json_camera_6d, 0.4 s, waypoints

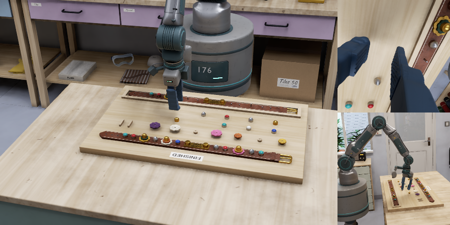R 30 -46 1645, 9 73 68, 25 -68 69, 35. Camera 888, -3 -86 -51
{"arm": {"position": [0.030, -0.046, 1.645], "rotation": [-0.963, -0.110, 0.248, 0.255, -0.676, 0.691], "gripper": 0.035}}

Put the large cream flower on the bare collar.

{"arm": {"position": [0.032, 0.015, 1.562], "rotation": [-0.963, -0.110, 0.247, 0.256, -0.669, 0.698], "gripper": 0.042}}
